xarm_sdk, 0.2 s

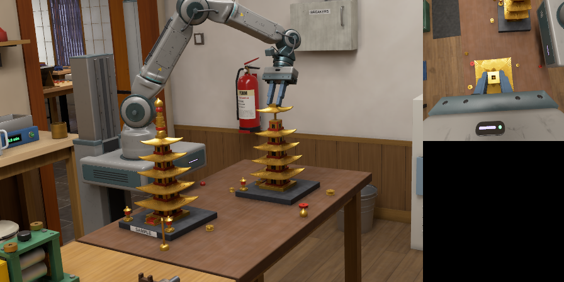R 449 239 318, -1 -50 -87, -100 2 0, 25. Base. Camera 1373 -1442 631, -56 80 -22, 82 57 -6
arm.set_servo_cartesian([448.6, 239.3, 317.6, -179.8, -29.9, -91.4])
arm.set_gripper_position(194)
base.move(0.0, 0.0, 0.0)

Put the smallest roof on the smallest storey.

arm.set_servo_cartesian([448.8, 239.7, 297.9, -179.8, -29.8, -91.4])
arm.set_gripper_position(0)
base.move(0.1, 0.0, 0.0)
